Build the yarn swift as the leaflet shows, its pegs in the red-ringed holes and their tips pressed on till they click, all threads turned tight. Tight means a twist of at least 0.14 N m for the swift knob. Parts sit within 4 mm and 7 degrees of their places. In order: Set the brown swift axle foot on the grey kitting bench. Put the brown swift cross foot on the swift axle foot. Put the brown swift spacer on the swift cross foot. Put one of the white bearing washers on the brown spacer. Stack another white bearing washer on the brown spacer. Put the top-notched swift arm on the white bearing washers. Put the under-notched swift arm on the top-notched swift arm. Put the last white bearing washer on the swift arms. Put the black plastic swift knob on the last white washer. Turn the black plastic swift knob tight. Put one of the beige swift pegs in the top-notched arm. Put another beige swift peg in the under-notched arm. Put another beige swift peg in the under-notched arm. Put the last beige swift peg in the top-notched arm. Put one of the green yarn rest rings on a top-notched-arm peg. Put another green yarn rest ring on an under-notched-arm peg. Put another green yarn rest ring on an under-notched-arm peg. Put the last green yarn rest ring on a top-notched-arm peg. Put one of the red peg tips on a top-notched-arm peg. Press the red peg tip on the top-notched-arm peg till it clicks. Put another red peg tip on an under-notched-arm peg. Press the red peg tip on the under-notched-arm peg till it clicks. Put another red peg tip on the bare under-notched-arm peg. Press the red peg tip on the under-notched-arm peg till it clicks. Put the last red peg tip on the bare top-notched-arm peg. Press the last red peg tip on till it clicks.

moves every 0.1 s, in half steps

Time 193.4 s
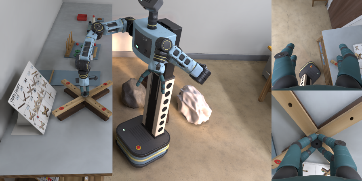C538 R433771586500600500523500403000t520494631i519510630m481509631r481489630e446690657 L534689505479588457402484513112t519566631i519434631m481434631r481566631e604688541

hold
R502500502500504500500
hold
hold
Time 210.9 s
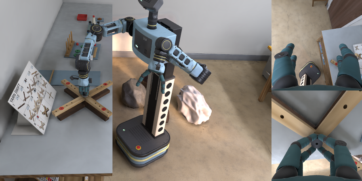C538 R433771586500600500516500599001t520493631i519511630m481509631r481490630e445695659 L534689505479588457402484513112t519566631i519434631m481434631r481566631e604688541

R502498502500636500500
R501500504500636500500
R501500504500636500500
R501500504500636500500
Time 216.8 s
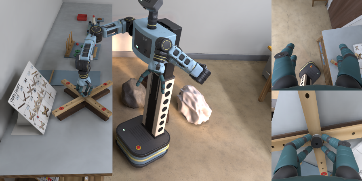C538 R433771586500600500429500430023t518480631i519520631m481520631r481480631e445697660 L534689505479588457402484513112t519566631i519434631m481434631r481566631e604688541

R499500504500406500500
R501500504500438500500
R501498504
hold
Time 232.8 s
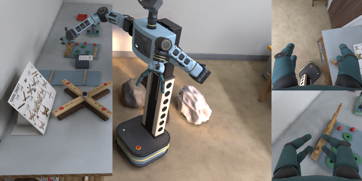C538 R366764749461564566586500552023t519480631i519520631m481520631r481480631e449694742 L533689505479588456402484513112t519566631i519434631m481434631r481566631e604688541

R502510500t500505500i500495500m500495500
R502504500t500505500i500495500m500495500r500506500
Rt500505500i500495500m500495500r500506500
Rt500505500i500495500m500495500
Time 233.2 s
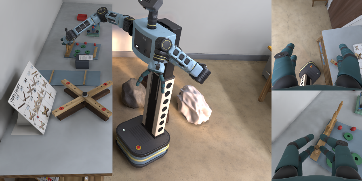C538 R366765749461565565586500552011t519487631i519514631m481515631r481487631e449694741 L534689505479588456402484513112t519566631i519434631m481434631r481566631e604688541

Rt500505500i500495500m500495500r500506500
Rt500505500i500495500m500499500r500501500
Rt500505500i500495500m500500499
Rt500506500i500495500m500500499
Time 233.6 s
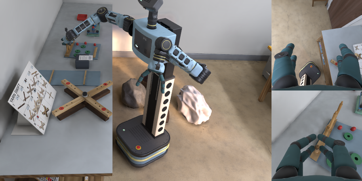C538 R366765749461565565586500552000t519492631i519509631m481514631r481487632e449694741 L534689505479588456402484513112t519566631i519434631m481434631r481566631e604688541

Ri500495500
Rt500502499i500497499m500494499r500506498
Rt500504497i500492496m500489497r500511496
R502492500t500502498i500496497m500493498r500507497
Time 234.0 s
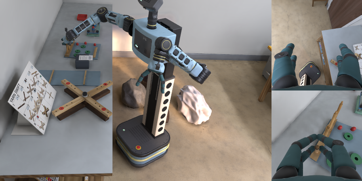C538 R366765749461565565586500552000t519494631i519507631m481513631r481488632e449694741 L534689505479588456402484513112t519566631i519434631m481434631r481566631e604688541

R502482500
R502462500
R502442500
R507428485502496500500
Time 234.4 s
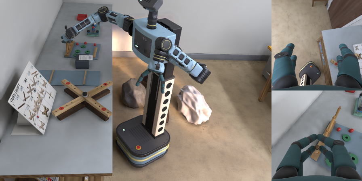C538 R366758748460565565585500552000t519494631i519507630m481513631r481488631e451693743 L533689505479588456402484513112t519566631i519434631m481434631r481566631e604688541

R510420459502488500500
R517430426500478500500
R523452394500470500500
R527470373500464500500
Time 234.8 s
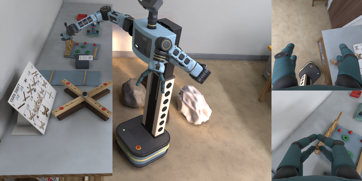C538 R368748736452564560578500562000t519494631i519507630m481513631r481488631e454692747 L534689505479588456402484513112t519566631i519434631m481434631r481566631e604688541

R529484363500460500500
R530488359500460500500
R530490359500460500500
R530490357500458500500
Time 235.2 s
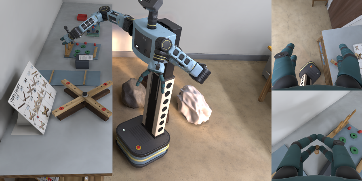C538 R372746712440564548562500578000t519494631i519507630m481513631r481488631e452692745 L534689505480588456402484513112t519566631i519434631m481434631r481566631e604688541

R530492357500458500500
R531492355500458500500
R530492357498458498500e467484453
R530490357498458498500
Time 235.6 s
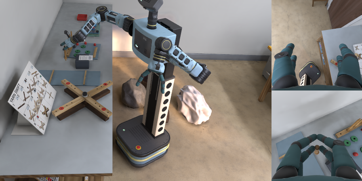C538 R376744688430564532542500591000t519494631i519507630m481513631r481488631e447690738 L534689505479588456402484513112t519566631i519434631m481434631r481566631e604688541

R530488359498458500500
R530490359498458500500
R530490361500460500500
R530490361500460500500
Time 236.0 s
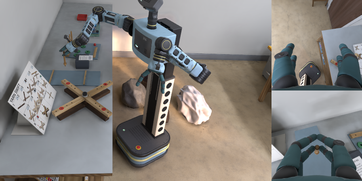C538 R381743664425564516520499598000t519494631i519507630m481513631r481488631e441688729 L534689505479588456402484513112t519566631i519434631m481434631r481566631e604688541

R528490359498458500500e470486425
R528490359498458500500t500501499i500497499e474484426
R528488361498458500500
R527488363500458500500
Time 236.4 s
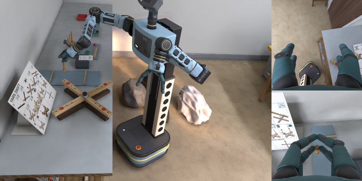C538 R385741640423564498496500600000t519494630i519507630m481513631r481488631e436686716 L534689505479588456402484513112t519566631i519434631m481434631r481566631e604688541

R527488363500458500500
R528488361498458500500
R528488361498458500500
R528488361498458500500e497492414
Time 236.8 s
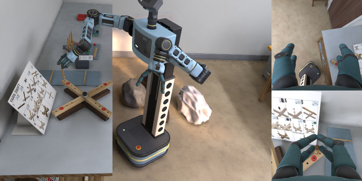C538 R389739616426565480473499596000t519494630i519507630m481513631r481488631e434685703 L534689505479588456402484513112t519566631i519434631m481434631r481566631e604688541

R528488361498458500500
R526488360498458500500
R525488362498458500500
R525488362498458500500
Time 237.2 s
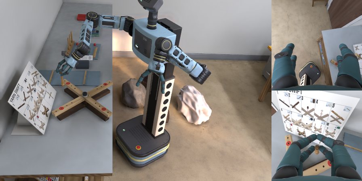C538 R394738592433565464452499587000t519494630i519507630m481513631r481488631e434684688 L534689505479588456402484513112t519566631i519434631m481434631r481566631e604688541

R525488362498458500500
R525488362498458500500
R523486362498458502500
R523490364498460502500
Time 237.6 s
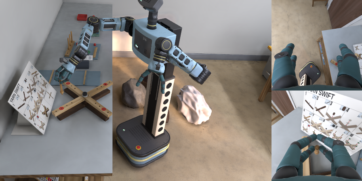C538 R398736568444565449432499574000t519494630i519507630m481513631r481488631e438686673 L534689505479588456402484513112t519566631i519434631m481434631r481566631e604688541

R523492366498460502500
R520506388498466502500
R513526423496476501500
R506534460
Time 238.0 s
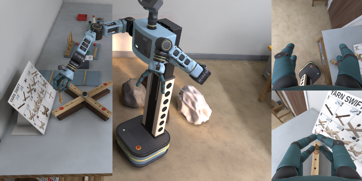C538 R401738549454565440420500560000t519494630i519507630m481513631r481488631e446691657 L534689505479588457402484513112t519566631i519434631m481434631r481566631e604688541

R501526486
hold
hold
R501500504500498500500
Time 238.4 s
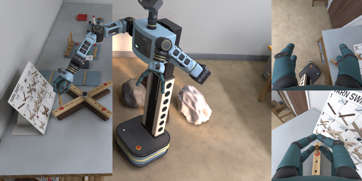C538 R401741548455565439420500560000t519494630i519507630m481513631r481488631e448694655 L534689505479588456402484513112t519566631i519434631m481434631r481566631e604688541

R501498504
hold
hold
R501510504502500502500
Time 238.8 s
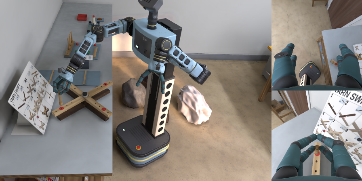C538 R401741548455565438419500559000t519494630i519507630m481513631r481488631e448694655 L534689505479588457402484513112t519566631i519434631m481434631r481566631e604688541

R501522504
R501528504502500502500
R501528504
R501526504
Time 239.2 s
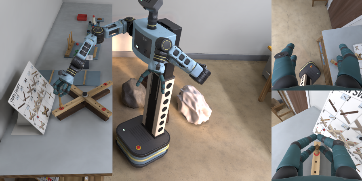C538 R401746548454565439419499559000t519494630i519507630m481513631r481488631e448696654 L534689505479588457402484513112t519566631i519434631m481434631r481566631e604688541

R503526505
R503526505
R501526504
R501520506
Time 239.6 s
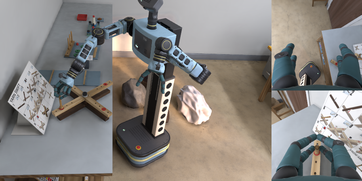C538 R401750548454565439419499559000t519494630i519507630m481513631r481488631e449698654 L534689505479588457402484513112t519566631i519434631m481434631r481566631e604688541

hold
hold
hold
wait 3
R501496506
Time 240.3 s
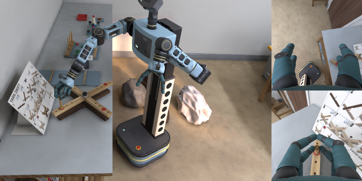C538 R401751548454565439419498559000t519494630i519507630m481513631r481488631e449699654 L534689505479588457402484513112t519566631i519434631m481434631r481566631e604688541

hold
hold
hold
hold
Rt500501500i500498499m500496498r500505498
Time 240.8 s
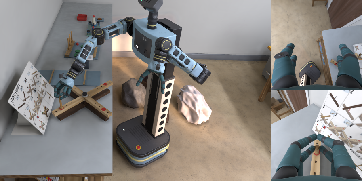C538 R401751549454565439419499559000t519494630i519507630m481513631r481488631e449699654 L534689505479588457402484513112t519566631i519434631m481434631r481566631e604688541

Rt500494500i500505500m500500499r500499499
Rt500488501i500511501m500506500r500493500
Rt500486501i500513501m500507500r500491500
Rm500507500r500492500
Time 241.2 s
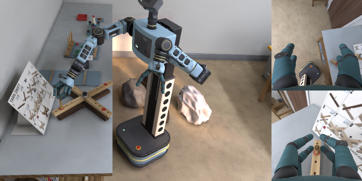C538 R401751549454565439419499559019t519482631i519517631m481519631r481482631e449699654 L534689505479588457402484513112t519566631i519434631m481434631r481566631e604688541

Rt500495500i500506500m500504500
Rr500498500
hold
hold
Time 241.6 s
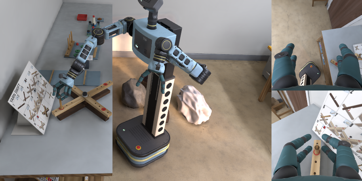C538 R401751549454565439419499559025t519479631i519521631m481521631r481479631e449699654 L534689505479588457402484513112t519566631i519434631m481434631r481566631e604688541

hold
hold
R501468504
R501438506t500499500i500501500m500501500r500499500
R500406518500504500500
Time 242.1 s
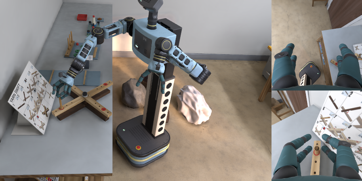C538 R401747549454565439419499559026t519479631i519521631m481521631r481479631e448697655 L534689505479588457402484513112t519566631i519434631m481434631r481566631e604688541

R499398536500506500500
R490420573500512500500e456438567
R483452607500518500500
R480484633500522500500
